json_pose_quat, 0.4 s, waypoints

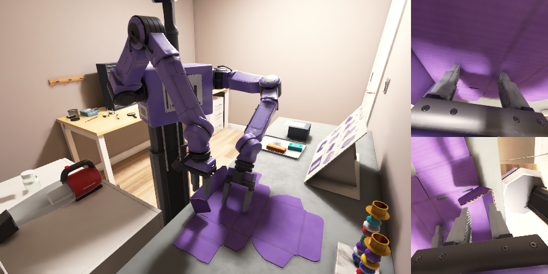R 467 -142 91, 1 0 -100, -94 -34 -1, 34. L 529 -43 20, 20 -46 -86, 92 40 0, 69. Base. Camera 945 -444 535, -76 51 -41, 57 82 -2
{"right": {"position": [0.467, -0.142, 0.091], "rotation": [0.002, -0.818, 0.576, -0.003], "gripper": 0.034}, "left": {"position": [0.529, -0.043, 0.020], "rotation": [0.219, 0.529, 0.807, -0.143], "gripper": 0.069}, "base": [0.000, 0.000, 0.000]}

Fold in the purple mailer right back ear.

{"right": {"position": [0.515, -0.167, 0.096], "rotation": [-0.001, -0.705, 0.709, -0.002], "gripper": 0.023}, "left": {"position": [0.529, -0.043, 0.011], "rotation": [0.215, 0.531, 0.807, -0.142], "gripper": 0.070}}
